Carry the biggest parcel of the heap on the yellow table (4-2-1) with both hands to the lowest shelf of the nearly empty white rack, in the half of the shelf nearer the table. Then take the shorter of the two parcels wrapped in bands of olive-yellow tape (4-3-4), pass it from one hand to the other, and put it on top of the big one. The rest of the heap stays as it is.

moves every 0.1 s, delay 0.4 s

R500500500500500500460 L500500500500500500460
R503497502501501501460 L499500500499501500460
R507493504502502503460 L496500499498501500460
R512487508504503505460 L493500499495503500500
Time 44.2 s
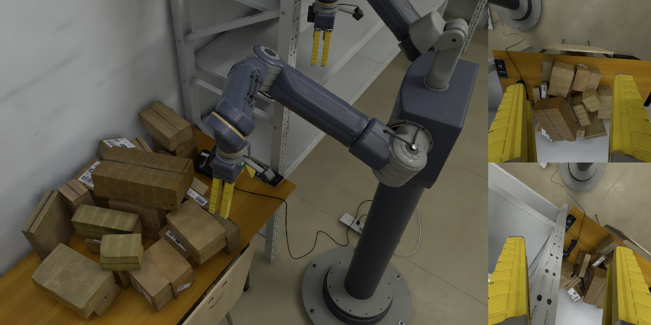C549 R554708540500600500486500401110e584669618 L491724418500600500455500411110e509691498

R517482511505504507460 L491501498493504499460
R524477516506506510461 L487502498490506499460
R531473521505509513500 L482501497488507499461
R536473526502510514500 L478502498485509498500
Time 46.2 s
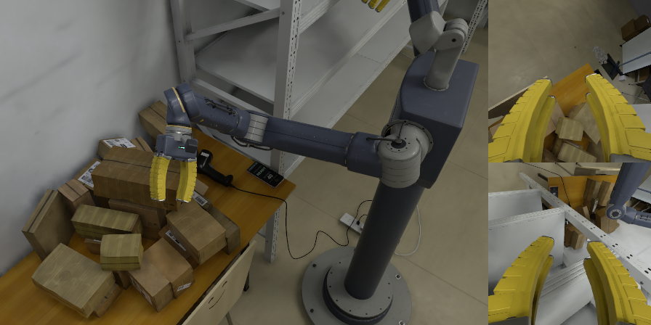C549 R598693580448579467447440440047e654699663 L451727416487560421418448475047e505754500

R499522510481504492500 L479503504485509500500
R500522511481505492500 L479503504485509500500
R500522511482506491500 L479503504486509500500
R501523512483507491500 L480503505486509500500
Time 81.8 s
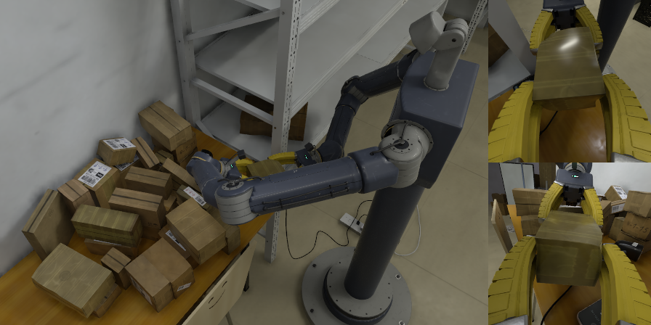C549 R526826519407504463463501593084e614813619 L508823512577558529537497407094e493745427

R503501501 L499499500
R508504503500500499500 L499497500
R516508505e510499507 L498495500
R523511507501499499500e516499510 L496493499500499501500
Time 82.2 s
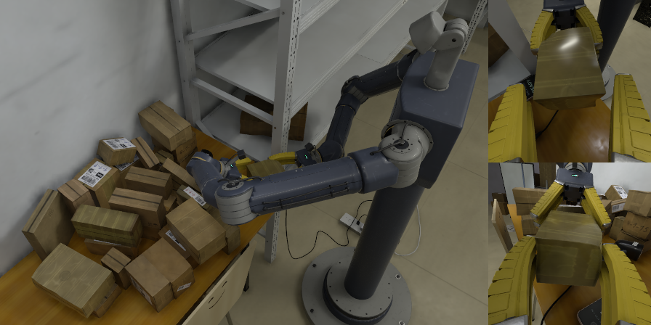C549 R526826519407504463463501593084e614813620 L508823512577557529537497407110e493745427

R530512511501499499500e525500513 L495493499
R537513516502500499500e533499516 L496493499501500500500
R542511520501501499500e538497518 L497495500
R546509523e542494521 L498496499
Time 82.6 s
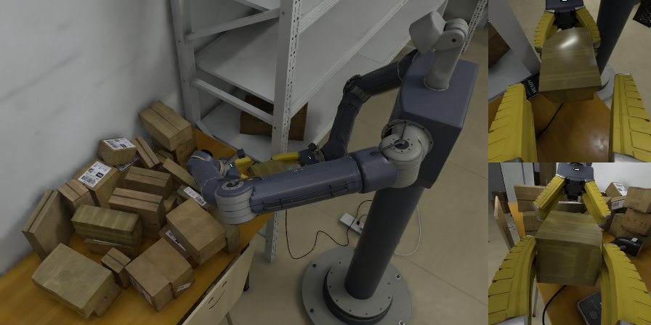C549 R531829521407506463463501593084e618812622 L507822512576558529538497407110e493744426

R547506526500501500500 L499497499
R546504528
R544502530500502500500 L499499500
R542501534500503500500e544480522
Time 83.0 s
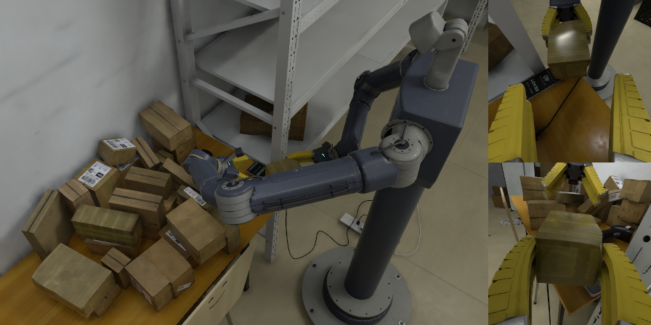C549 R548833529407509463463500593084e633811630 L505819511576558530538498407110e493743426

R536500539501505500500e541476522 L500499500501500500500
R527500545501506500500e537473521
R514499550500508500500e530473519 L500500500
R501499554500509500500
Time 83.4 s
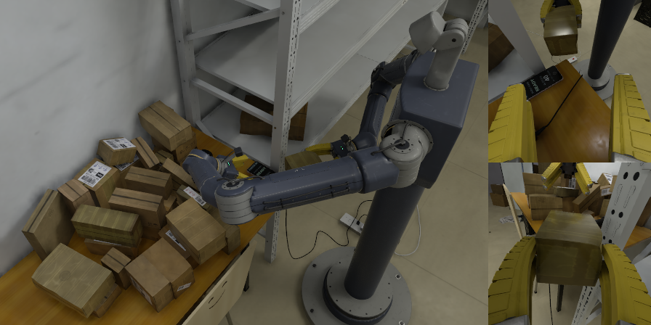C549 R567834541407509466465500594084e652805639 L505819511576558530538498407110e493743425

R490499554500509501500
R485498553500510501500
R483498553500510501500
R482498553500510500500
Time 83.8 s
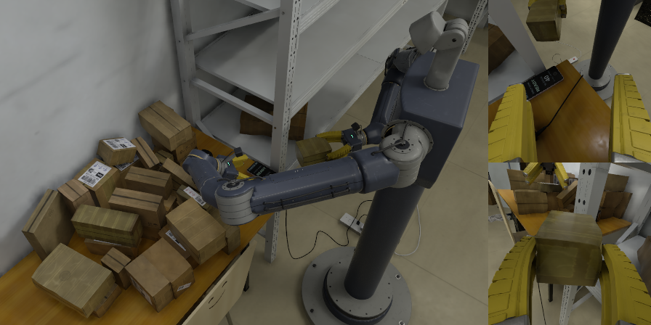C549 R574834561404510475475500597084e665793647 L505819511576557530538499407110e493743425

R480498553500510501500e501484509
R480498551500510501500
R480498551500510500500
R481498551500509500500
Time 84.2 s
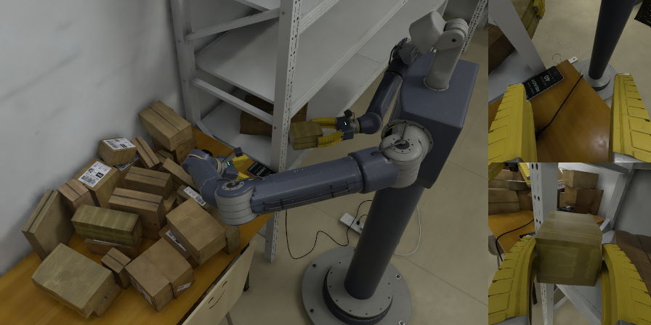C549 R567834583401509488488500599084e669786652 L505819511576557530538499407110e493743425

R481499552500509500500
R481500552500510500500
R483503549500510500500e494495504
R485506544500508500500
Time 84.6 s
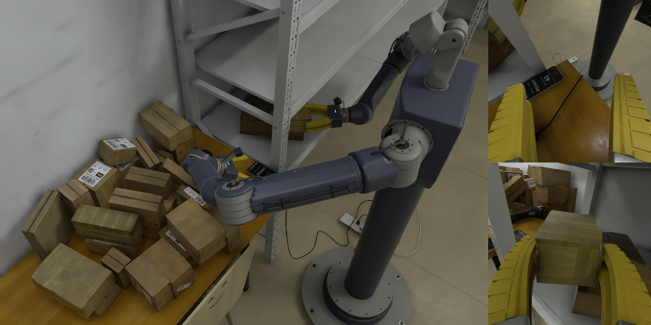C549 R558833604400509501501500600084e669780654 L505819511576557530538499407110e493743425

R488511534500506500500
R493517521500504500500
R497520509500503500500
R500518502
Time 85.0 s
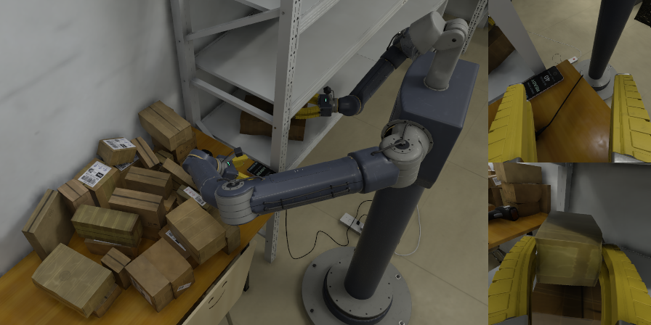C549 R551834625401509513513500599084e667778656 L505819511576557530538499407110e493743425

R501512499
hold
R500504499
hold
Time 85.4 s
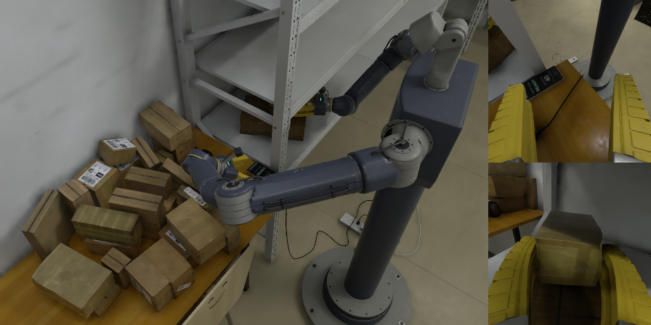C549 R549841630402508517517500598084e665782654 L505819511576557530538499407110e493743425

hold
R500503499499499499522
hold
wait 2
R500500500499500499500
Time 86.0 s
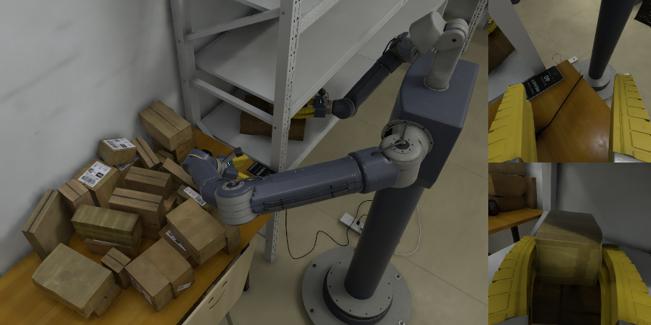C549 R549842630402507517517499598084e665783654 L505819511576557530538499407110e493743425

hold
R504500500
R510499498
R519498497
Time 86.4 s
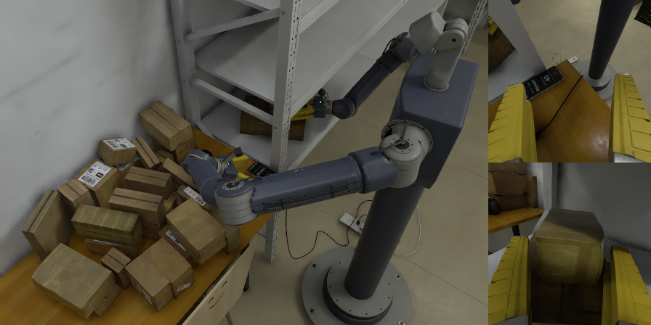C549 R549842630402508517517500599110e665783654 L505819511576557530538499407110e493743425

R527497495
R534498494
R540498493e522488502
R540497493
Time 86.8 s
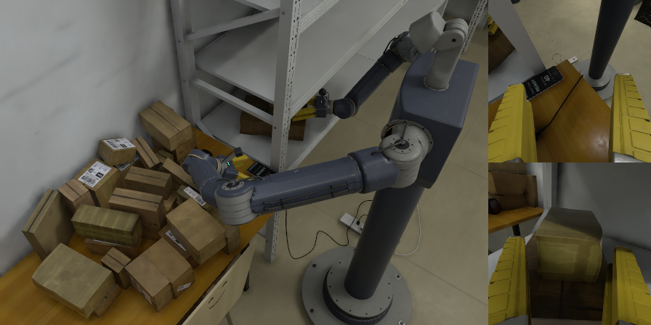C549 R552842629402509517517500599110e668781654 L505819511576557530538499407110e493743425

R536497493
R529497494
R522497496
R513499498
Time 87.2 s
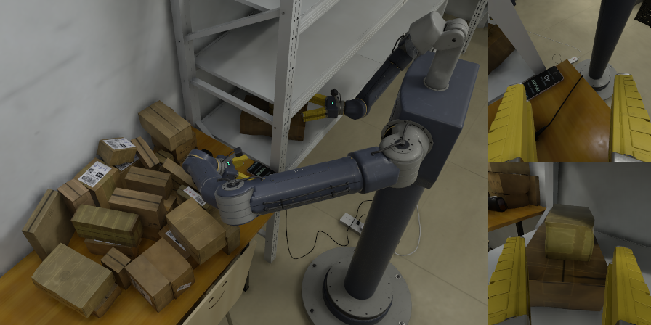C549 R566841627402509517517500599110e677776655 L505819511576557530538499407110e493743425

R506499499
R501500499
hold
hold
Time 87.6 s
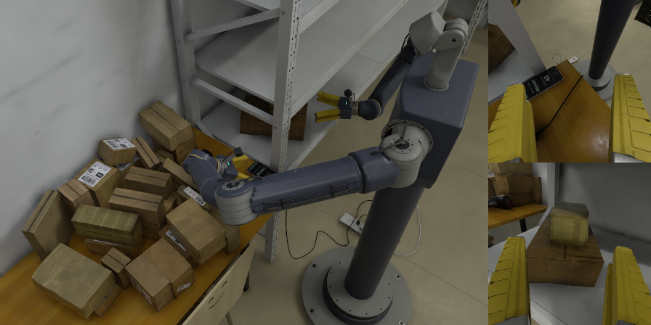C549 R578840625402509517517500599110e682773655 L505819511576557530538499407110e493743425

hold
hold
hold
hold
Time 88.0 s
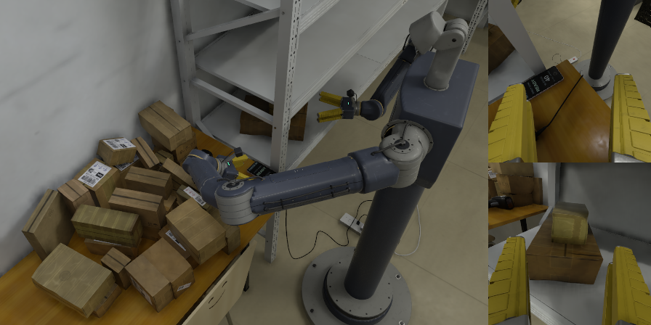C549 R578840625402509517517500599110e683773655 L505819511576557530538499407110e493743425

hold
hold
hold
hold
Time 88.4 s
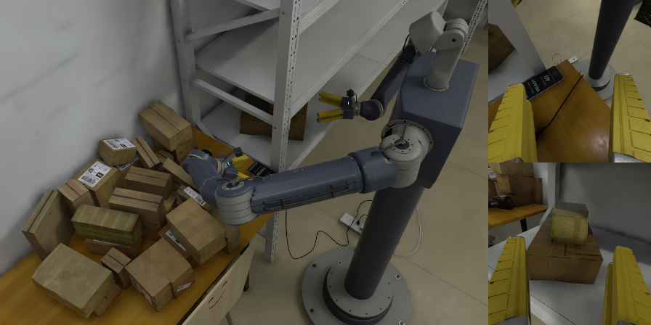C549 R578840625402509517517500599110e683773655 L505819511576557530538499407110e493743425

hold
hold
hold
hold
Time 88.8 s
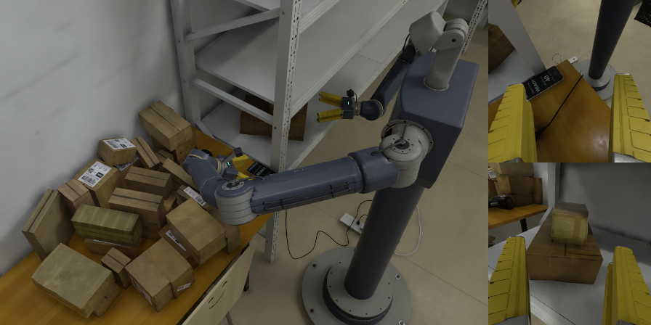C549 R578840625402509517517500599110e683773655 L505819511576557530538499407110e493743425

done
